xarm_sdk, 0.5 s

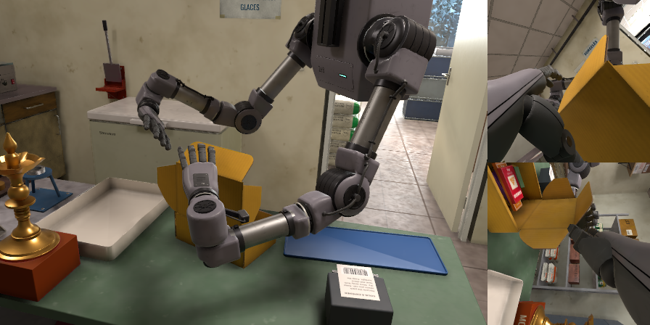R 602 -122 234, 58 52 -62, -54 82 19, 29, tips 55 104 74, 30 143 97, 5 153 102, -20 144 97, -44 120 88. L 458 105 209, -7 -83 -55, 9 54 -84, 96, tips 16 38 107, 29 -132 104, 5 -133 105, -19 -133 102, -45 -125 81. Base. Camera 630 993 607, -27 -90 -35, -96 28 3
right.set_servo_cartesian([602.2, -122.0, 234.5, 163.1, 49.7, -159.8])
right.set_gripper_position(260)
right.move_thumb(55.2, 103.8, 74.1)
right.move_index(30.3, 143.2, 96.6)
right.move_middle(5.0, 153.2, 102.3)
right.move_ring(-20.1, 144.4, 97.3)
right.move_little(-43.8, 119.8, 88.3)
left.set_servo_cartesian([458.0, 105.0, 209.5, -123.3, 1.9, 173.9])
left.set_gripper_position(850)
left.move_thumb(15.7, 37.7, 106.6)
left.move_index(29.1, -132.5, 104.2)
left.move_middle(5.0, -133.2, 105.5)
left.move_ring(-19.0, -133.0, 101.7)
left.move_little(-45.0, -125.3, 81.3)
base.move(0.0, 0.0, 0.0)

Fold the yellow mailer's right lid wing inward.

right.set_servo_cartesian([657.3, -100.8, 173.9, 187.3, 54.6, -140.0])
right.set_gripper_position(261)
right.move_thumb(55.4, 103.7, 74.1)
right.move_index(29.9, 142.6, 97.1)
right.move_middle(5.0, 152.7, 102.9)
right.move_ring(-19.9, 144.4, 97.3)
right.move_little(-44.6, 122.1, 85.2)
left.set_servo_cartesian([457.7, 88.6, 209.7, -122.2, -0.1, 173.4])
left.move_thumb(15.5, 38.2, 106.0)
left.move_index(28.9, -132.5, 104.1)
left.move_middle(5.0, -134.0, 105.6)
left.move_ring(-18.8, -133.5, 101.1)
left.move_little(-44.8, -125.5, 81.4)
base.move(0.1, -0.2, 0.0)
